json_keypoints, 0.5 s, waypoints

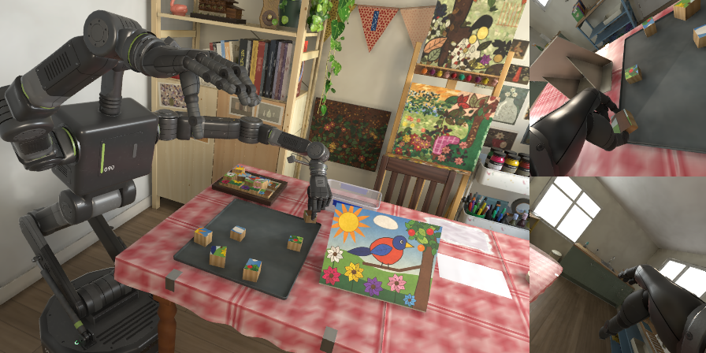R 750 -242 551, 63 8 -77, 76 15 63, 96, tips 15 -12 123, 21 106 124, 4 106 125, -13 107 122, -28 104 102. L 635 418 63, 0 1 -100, -67 74 1, 22, tips 15 -21 124, 15 -72 126, 7 -44 66, -9 -41 59, -21 -39 54. Base. Camera 1106 -657 702, -49 77 -41, 80 58 12
{"right": {"points": [674.4, -251.3, 643.6, 706.0, -250.9, 514.1, 794.0, -233.2, 587.7], "thumb": [15.0, -12.1, 123.0], "index": [21.1, 105.7, 124.2], "middle": [4.0, 106.4, 125.3], "ring": [-12.5, 106.7, 121.6], "little": [-28.1, 104.4, 102.2]}, "left": {"points": [635.5, 417.1, 183.4, 621.0, 433.7, 63.5, 649.5, 402.3, 63.3], "thumb": [15.1, -20.5, 124.4], "index": [15.2, -72.2, 125.5], "middle": [6.7, -43.6, 66.5], "ring": [-9.5, -40.9, 58.8], "little": [-21.0, -39.4, 53.8]}, "base": [0.0, 0.0, 0.000]}

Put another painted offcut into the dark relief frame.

{"right": {"points": [673.1, -251.2, 644.2, 704.9, -250.9, 514.8, 792.8, -233.1, 588.3], "thumb": [14.9, -12.0, 123.1], "index": [21.1, 105.6, 124.3], "middle": [3.9, 106.3, 125.3], "ring": [-12.6, 106.7, 121.6], "little": [-28.2, 104.3, 102.2]}, "left": {"points": [580.7, 438.5, 221.6, 567.4, 443.0, 101.6, 594.2, 435.5, 101.6], "thumb": [15.4, -26.8, 123.7], "index": [15.4, -66.1, 124.7], "middle": [6.7, -44.6, 64.5], "ring": [-10.5, -41.9, 57.8], "little": [-21.0, -40.4, 52.8]}, "base": [0.0, -0.1, 0.000]}
